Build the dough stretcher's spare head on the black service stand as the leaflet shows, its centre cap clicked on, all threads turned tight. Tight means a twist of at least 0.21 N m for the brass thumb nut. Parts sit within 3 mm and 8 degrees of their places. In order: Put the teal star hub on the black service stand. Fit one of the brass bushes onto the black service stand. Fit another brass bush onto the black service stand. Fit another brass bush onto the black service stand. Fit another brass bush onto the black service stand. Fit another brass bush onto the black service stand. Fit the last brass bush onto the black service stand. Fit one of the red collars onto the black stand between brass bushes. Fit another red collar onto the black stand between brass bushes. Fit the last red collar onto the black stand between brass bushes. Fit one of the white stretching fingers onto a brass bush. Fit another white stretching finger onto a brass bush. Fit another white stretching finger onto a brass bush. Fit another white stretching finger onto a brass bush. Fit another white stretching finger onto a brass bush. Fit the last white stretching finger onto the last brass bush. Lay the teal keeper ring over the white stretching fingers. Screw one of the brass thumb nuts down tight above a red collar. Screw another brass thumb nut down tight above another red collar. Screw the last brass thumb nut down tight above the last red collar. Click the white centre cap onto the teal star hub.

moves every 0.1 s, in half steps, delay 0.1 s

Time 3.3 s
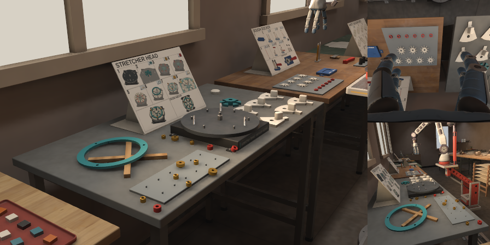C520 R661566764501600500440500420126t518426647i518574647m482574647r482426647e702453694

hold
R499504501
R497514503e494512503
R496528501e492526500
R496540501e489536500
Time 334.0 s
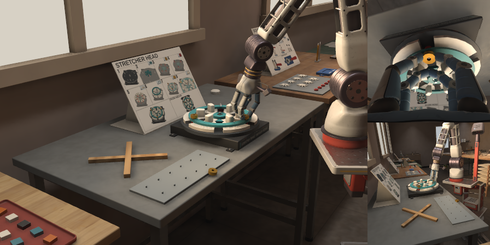C520 R554620609487597520417500444020t519483646i518519646m482505641r482495642e624488595

R510500507500608500500
R511500503500612500500
R513500502499614499500
R513500499499614499500
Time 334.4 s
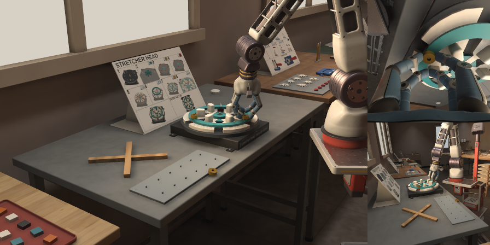C520 R556620609502597524401499512020t519483646i518518646m482505641r482495642e619489595

R511500497499614499500
R513500496499614499500
R510500493499614499500
R509500492499614499500
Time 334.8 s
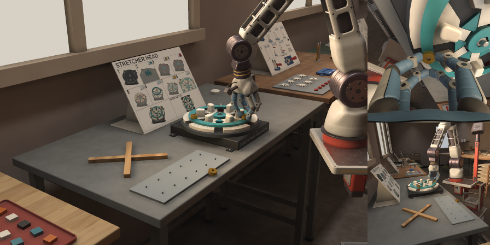C520 R558620608521597512453499588020t519482646i518518646m482505641r482495642e612491597

R507500490499614499500
R504500490499614499500
R502500490499614499500
R500500489499614499500
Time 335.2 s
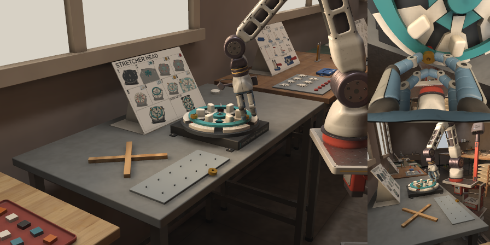C520 R559620605522597492536500593020t519482646i518518646m482505641r482495642e612491600

R497498491499614499500
R496498493499614499500i501464480r500522487
R493500493497614500500t499521490i501470485m500484491r500516491
R492500494499614501500t499518493i501475489m500489495r500512495
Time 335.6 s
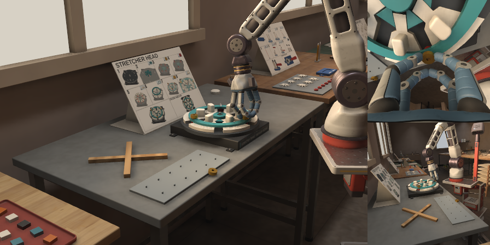C520 R557620603508597478594499534020t519482646i518518646m482505641r482495642e616490602

R494498497499592501500t500515494i501478490m500492496r500508496
R496498499497560500500t500514495i501480492m500494497r500506497
R497500497499532499500t500513495i501483493m500496498r500505497
Rt500512496i501484494m500497499r500504498
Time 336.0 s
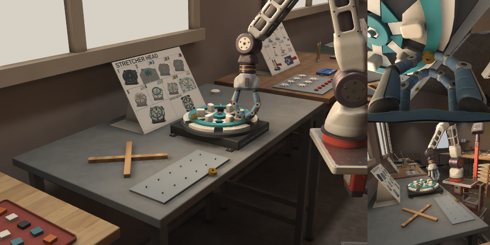C520 R555620603495597477597500477021t518481647i518518646m482506642r482494642e621488601

Rt500511496i501485494m500498499r500503499
Ri501485494r500502499
R500500500500500500500i501486495m500498499
Rt500511496i501486495
Ri501486495
Ri501485495
Ri502486495
Rt500505499i501493498m500499500r500501500
Rt499500500i500499500m500499500r500501500
Rt500499500i500501500m500501500r500499500
hold
Rt500500499i500501500m500501500r500499500
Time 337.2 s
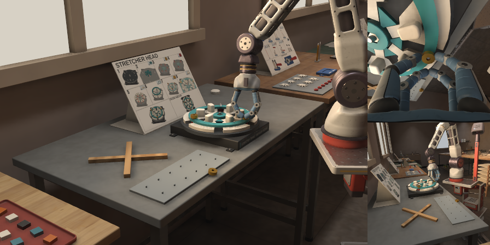C520 R555620603494597477597500474026t518479647i518520647m482508643r482492643e621488601

Rt500499500m500502500r500498500
Rt500495500i500505500m500506501r500494501
Rt500494500m500511502r500489502
Rt500497500m500512503r500488503
Rt500501500i500501500m500510503r500491503
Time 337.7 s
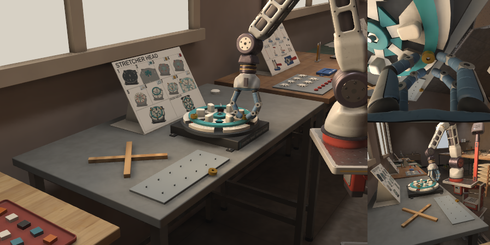C520 R555620603494597477597500474035t518474647i518525647m482517645r482483645e621488601

R501496499500490500500i500499500r500494502
R503490497500470500500i500499500m500503501
R506486497500442500500r500498500
R510482499500412500500m500501500
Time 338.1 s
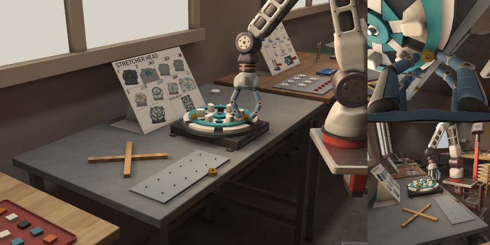C520 R556618602500597477600500497033t518476647i518524647m482523647r482477647e620489601

R510484502500394500500
R510488504500390500500
R510492507500388500500
R508496509501388499500
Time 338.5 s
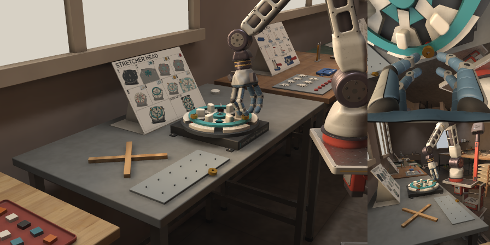C520 R558615603515597482577500564033t518476647i518524647m482524647r482476647e618489601

R507500510501388499500
R504500510500388500500
R500500511500388500500
R498500513501388499500
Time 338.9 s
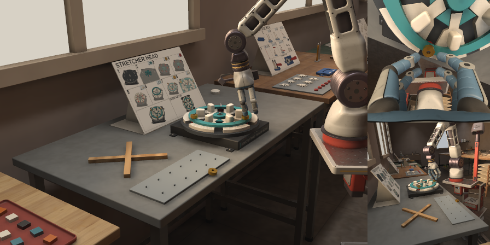C520 R559615606524597502492500600033t518476647i518524647m482524647r482476647e615490598

R497500511500388500500
R494500508500388500500
R493500507501388501500
R490500507501388501500
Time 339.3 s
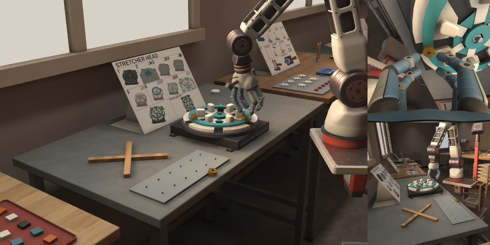C520 R558615609514597520419500559033t518476647i518524647m482524647r482476647e618489595

R490500504500388500500
R489500503501388499500
R489500500501390501500
R489500497500392500500
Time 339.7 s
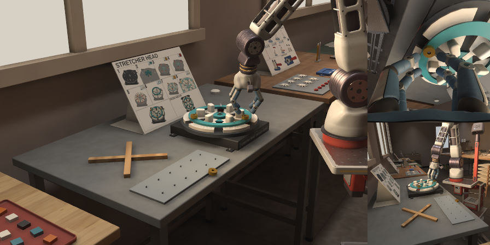C520 R555615610498597525401500488033t518476647i518524647m482524647r482476647e624488595

R492500497500398500500
R493500496500408500500
R494498494501416501500
R496502493501422501500
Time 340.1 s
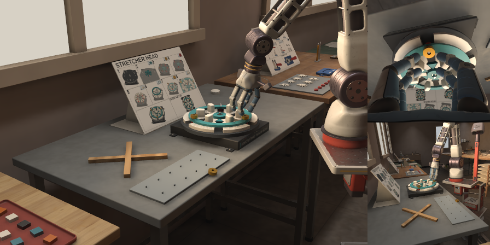C520 R553615608482597516434500424033t518476647i518524647m482524647r482476647e630486595

R496506493500428500500
R496508493501430499500
R499510493501432499500
R500510494500432500500
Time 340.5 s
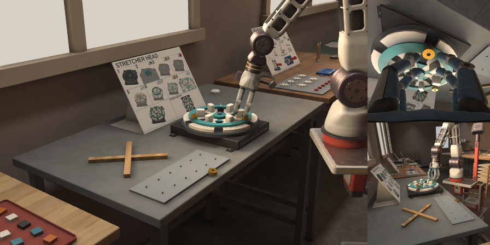C520 R552617606476597503490501401033t518476647i518524647m482524647r482476647e632486596

R500512494500432500500
R501512493500434500500
R501510493500444500500
R501508496501458501500
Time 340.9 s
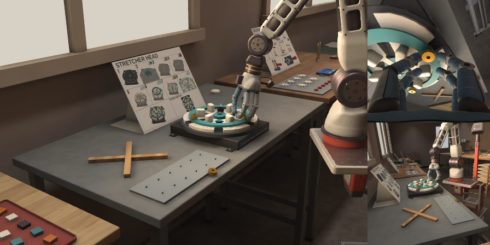C520 R552619605478597492532500405033t518476647i518524647m482524647r482476647e629487598

R500504497501476501500
hold
hold
hold
R500502500499500499500t500501500i500499500m500499500r500501500
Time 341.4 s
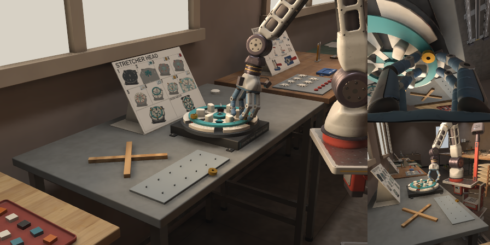C520 R552620604478597490546501411033t518476647i518524647m482524647r482476647e627487598

R499502501t500506498i500492498m500492498r500508498
Rt500502500i500498500m500499500r500501500
Rt500504500i500497500m500497500r500503500
Rt500499501i500501501m500497501r500503501
hold
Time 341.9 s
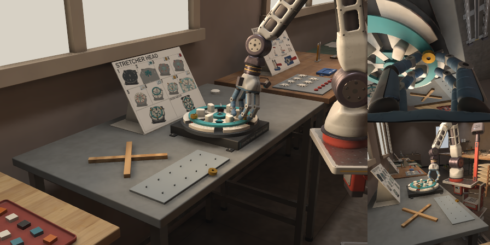C520 R552620604479597489546500411026t518480647i518521647m482520646r482480646e627487598

Rt500505498i500492498m500494498r500506498
Rt500517494i500476491m500480491r500520491
Rt500525489i500465483m500470484r500530484
R500500500500504500500t500526488i500464481m500474485r500526485
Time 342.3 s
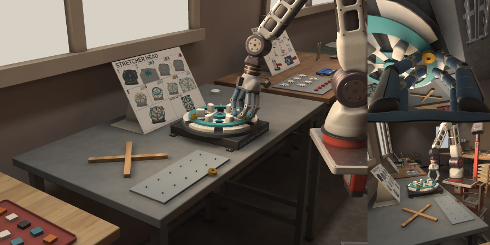C520 R552620604479597489546500411022t518481646i518519646m482506642r482494642e627487598

R499500501500520500500t500526487i500463479
R499500504500538500500m500479487r500521487
R500500506500552500500
R500500506500562500500
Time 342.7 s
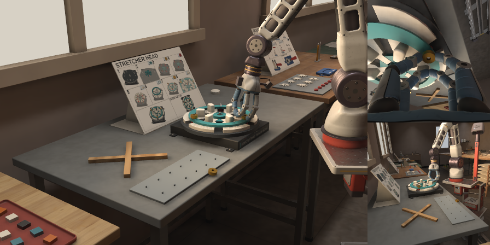C520 R552620605477597494527500404021t518482646i518519646m482505641r482495641e628487598

R500500506500566500500
R501500507500566500500
R501500507500566500500
R503500506499566499500
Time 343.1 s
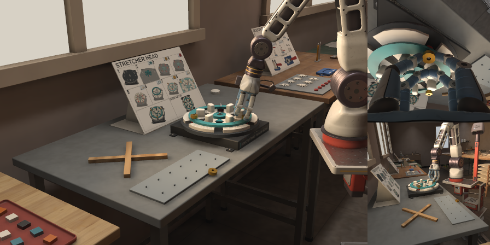C520 R552620607477597506479500402021t518482646i518519646m482505641r482495641e628487596

R504500507499570499500
R504500507500574500500
R506500506500578500500
R508500506500588500500
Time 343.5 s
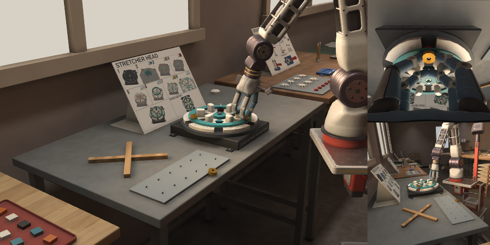C520 R553620608483597517432501427021t518482646i518519646m482505641r482495641e625487595

R510500504500596500500
R511500503500602500500
R511500503499604499500
R511500500499604499500
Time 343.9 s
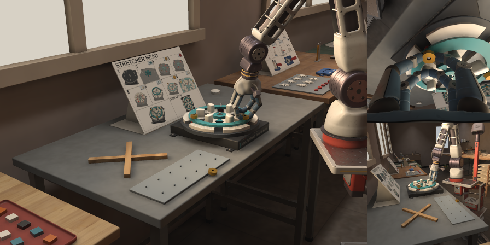C520 R555620610498597524400500491021t518482646i518519646m482505641r482495641e619489595

R511500497500604500500
R511500494500606500500
R510500493500604500500
R506500494500582500500
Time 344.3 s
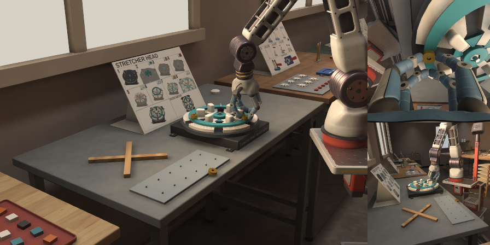C520 R558620609516597518424500565021t518482646i518519646m482505641r482495641e613490596

R504500496499552499500
R503500497499538499500
R503500497500534500500
R503500497500534500500
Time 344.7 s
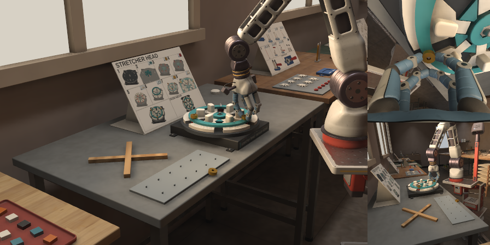C520 R559620608522597511453500588021t518482646i518519646m482505641r482495641e611491597

R503500497500536500500
R503500494500558500500
R503500492500586500500
R499500490500600500500
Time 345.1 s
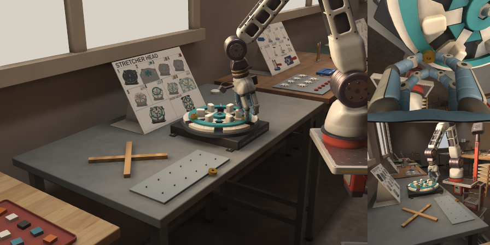C520 R559620606524597502494500600021t518482646i518519646m482505641r482495641e610491599

R499500490499602499500
R499500493499576499500
R499500496500544500500
R500500497500526500500
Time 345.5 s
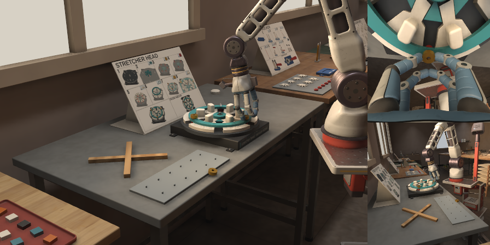C520 R559620604521597487554499584021t518482646i518518646m482505641r482495641e611491601

R501500499500522500500
R501500499500522500500
R500500497500522500500
R500500497500524500500
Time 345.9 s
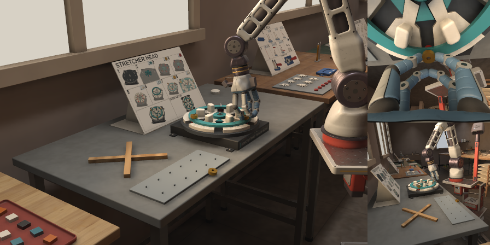C520 R558620603519597483568499573021t518482646i518518646m482505641r482495641e612491601

R499500499501526501500
R499498499501528501500
R499498499500530500500
R499500499500530500500
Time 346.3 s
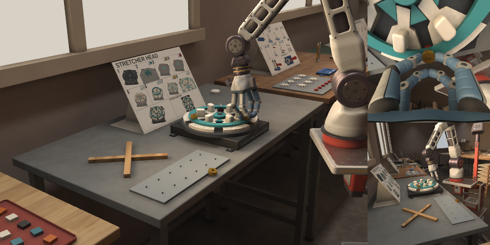C520 R558620603515597481581499558021t518482646i518518646m482505641r482495641e613491602

R499500499500530500500
R499498499500530500500
R499500499499530501500
R500500497500522500500
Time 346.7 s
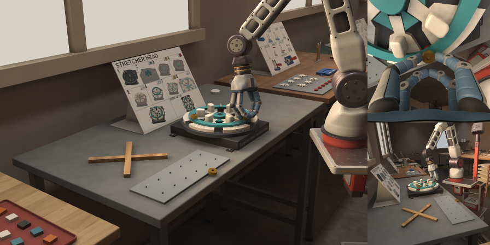C520 R557620603510597478592499539021t518482646i518518646m482505641r482495641e615490602

hold
hold
R500500500
hold
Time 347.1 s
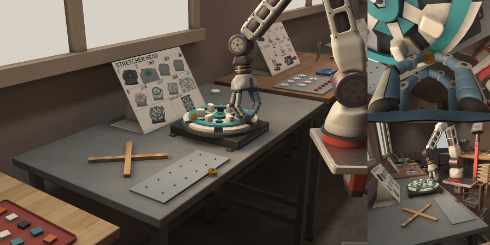C520 R557620603509597477595499532020t518482646i518518646m482505641r482495641e615490602

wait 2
R500500500
hold
Rm500480487r500520487
Rm500481487r500519487
hold
R500500500500500500500i500464480
Rm500482488r500518488
Rm500483489
Rr500517489
Rt500517493i500475489m500491493r500509493
Rt500504499i500494498m500502499r500498499
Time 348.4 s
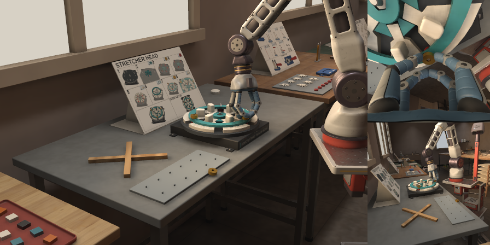C520 R556620603509597477595499532019t518483646i518518646m482505640r482495640e614490602

Rt500499500i500500501m500506501r500494501
Ri500501500m500506501r500494501
Rm500504501r500496501
Rt500500499i500500499m500501500r500499500
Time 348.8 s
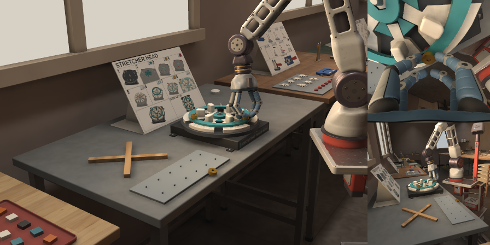C520 R556620603509597477595499532025t518480646i518520646m482511640r482489640e614490602

Rt500497500i500503500m500502501r500498501
Rt500496500i500503500m500501501r500499501
R501500499500494500500t500497500
R506500497499476501500t500499500m500506503r500494503
R506498497499466501500i500501500m500509504r500491504
R503498497500478500500t500500501m500510504r500491504
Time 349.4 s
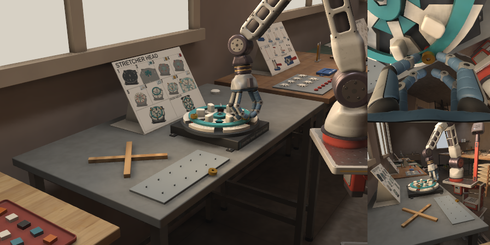C520 R557620603511597478590499543031t518477646i518523646m482515643r482485643e614490602

R501500499501488501500r500493503
R503500500501482501500m500504501
R501500501500474500500m500502501
R501500501500482500500
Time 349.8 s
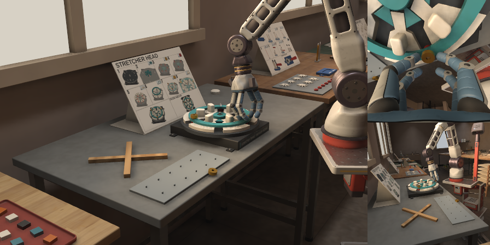C520 R558620603514597480583500556031t518477647i518524646m482523646r482477646e613491602

hold
R500500500t500499500
hold
Rt500502500i500498500m500498500r500502500
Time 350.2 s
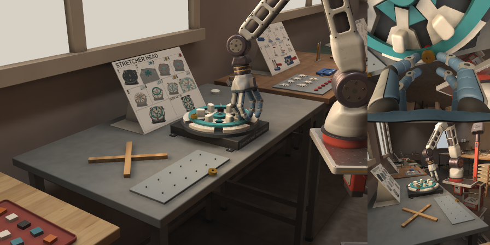C520 R558620603515597481580500560032t518476647i518524646m482524647r482476647e613491602

Rt500504499i500496499m500496499r500504499
Rt500501500i500501500m500499500r500501500
R499500499t500502500i500498500m500497500r500502500
Rt500504500i500497500m500496500r500504500
R500500500i500496500
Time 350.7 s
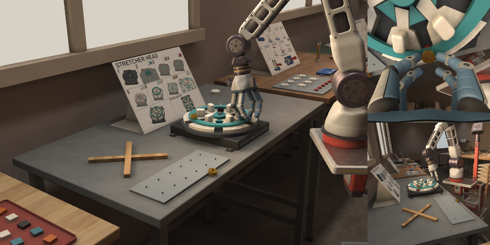C520 R558620603515597481580500560027t518479646i518522646m482521646r482479646e613491602

Ri500499500
Rt500511496i500484495m500485495r500514495
Rt500520491i500471487m500473487r500526487
Rt500523489i500468484m500472485r500527485
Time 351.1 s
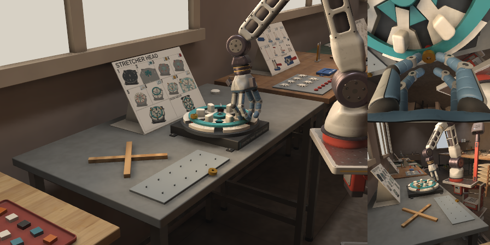C520 R558620603515597481580500560022t518481646i518520646m482510644r482490644e613491602

R500500500500504500500t500524488i500466482m500480488r500520488
R499500499500512500500t500525487i500465481m500480488r500520488
R499500499500518500500
R499498499500522500500
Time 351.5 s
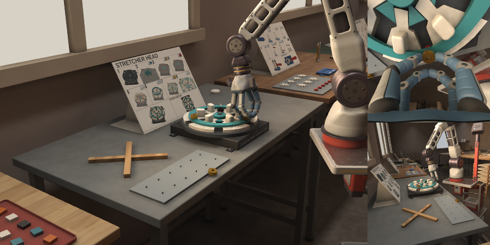C520 R558620603514597480582500557021t518482646i518519646m482505641r482495641e613491602

R499498499500522500500
R499500499500522500500
R499500499500520500500
R500498500500512500500
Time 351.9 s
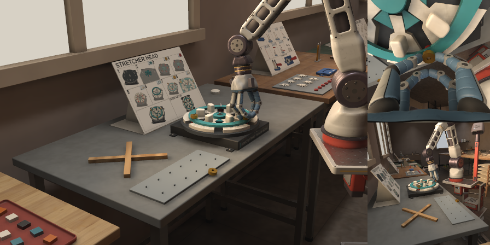C520 R557620602510597478591500542021t517482646i518519646m482505641r482495641e615490602

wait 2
Rt501517493i500476490m500487493r500514493
Rt500504499i500494499m500497499r500503499
Rt500499500i500500501m500501500r500499500
Ri500501500
Rt500500499
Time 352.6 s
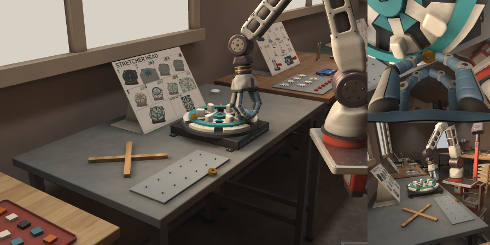C520 R557620602510597478592500539024t516480646i518520647m482506642r482493642e615490602

Rt500500499i500501499m500500499r500500499
Rt500497499i500503499m500503500r500497500
Ri500504499
Ri500502500m500503501r500497501
Rt501499501m500509503r500491503
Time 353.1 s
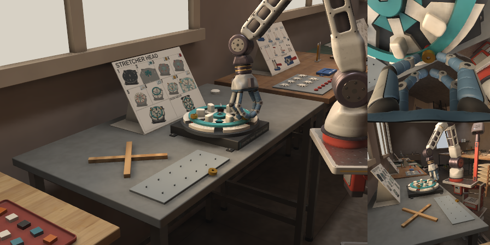C520 R557620602510597478592500538032t517477645i518524645m482510642r482490641e615490602

R499496499i500500501m500511504r500489504
R497478497t501500501m500511504r500490504
R494466486m500507502r500493502
R479466456500496500500t501500500m500504501r500496501
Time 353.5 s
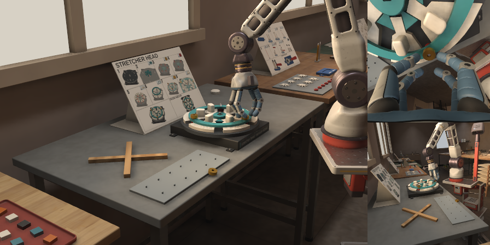C520 R556616601509597478592500538032t518476646i518524646m482521646r482479646e618489601

R464478426500490500500t501498500i500502500m500504500r500495500
R454496405500484500500
R450512398499478499500m500503500r500498500
R449520396497476500500
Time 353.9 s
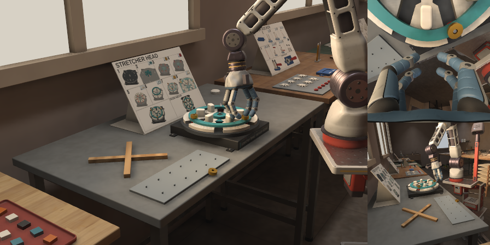C520 R549614585512597479588499547035t519474646i518526646m482525646r482474646e615490597

R449522396499476501500
R449522396499474501500
R450522395499474501500
R449522396499474501500
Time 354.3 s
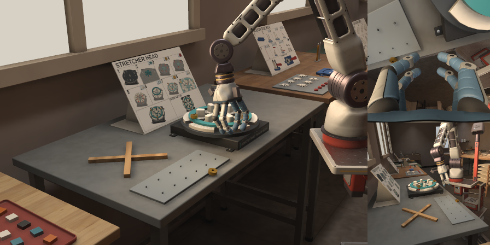C520 R537619559516597482576499565036t519474646i518526646m482526646r482474646e598497585

R450522398499476501500
R454522405497480500500
R458522415497482500500
R465522430499486501500
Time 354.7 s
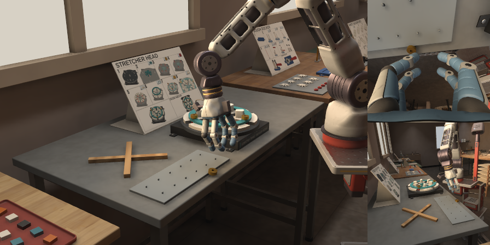C520 R527624538519597485564499576036t519474646i518526646m482526646r482474646e587505574

R475522449499492501500
R485522470499496501500
R492520486
R497510494
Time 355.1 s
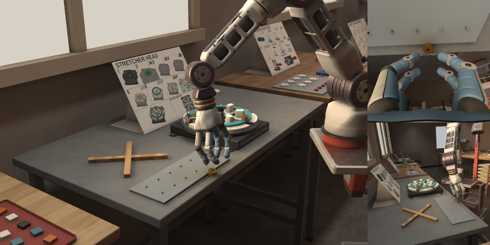C520 R524629530519597486561500579036t519474646i518526646m482526646r482474646e582510569

R499502499500500500500
hold
hold
R503514500
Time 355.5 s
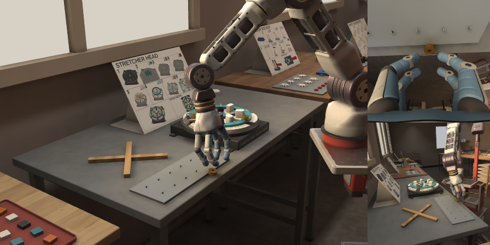C520 R524629530519597486561500579036t519474646i518526646m482526646r482474646e581510569

R507528499500498500500
R506534500
R503532500
R501526501
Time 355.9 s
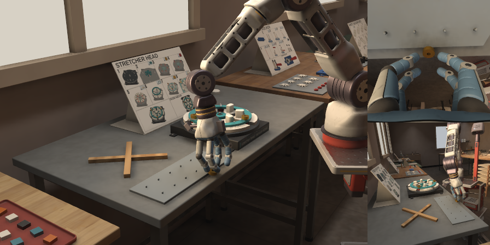C520 R525635530520597486560500580036t519474646i518526646m482526646r482474646e580512568

R500518500
R500510500
hold
hold
